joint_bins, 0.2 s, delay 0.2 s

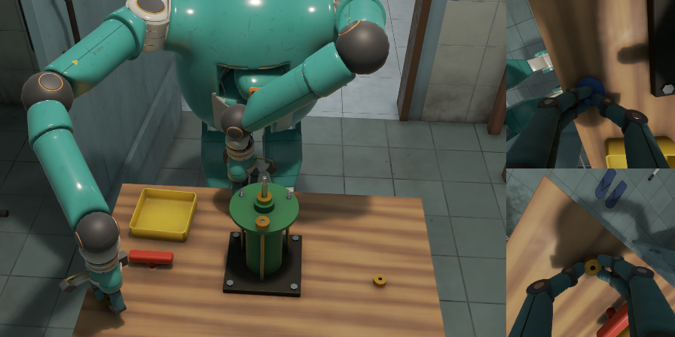R joints 109 59 -97 68 -78 77 -4, 595 -299 20, -13 -9 -99, -81 -57 16, 15, tips 0 -15 144, 12 17 146, -12 16 145. L joints 138 26 -114 115 -74 49 80, 325 -25 37, -10 5 -99, 91 -39 -11, 0, tips 0 9 145, 12 -7 146, -12 -7 146. Torso joints 373. Base. Camera 1347 -26 1049, -74 1 -67, 3 100 -1

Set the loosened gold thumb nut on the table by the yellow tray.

128 128 128 128 128 128 128 0 128 128 128 128 128 128 128 128 128 128 128 128 128 128 128 128 11 128 130 128 128 127 128 128 127 128 128 128 128 128
